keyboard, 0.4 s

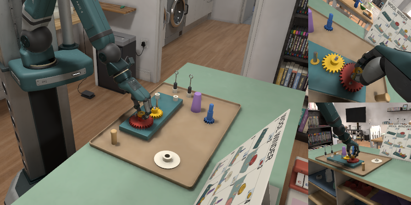R -20 567 865, 10 99 10, 74 -1 -67, 18, tips 17 30 124, 22 61 125, 4 64 125. Camera 640, 2 52 86, 100 -4 0

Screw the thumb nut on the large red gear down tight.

> a1 r1 i4 e7 l4 x18 thumb 0 -1 1 middle 0 -1 0
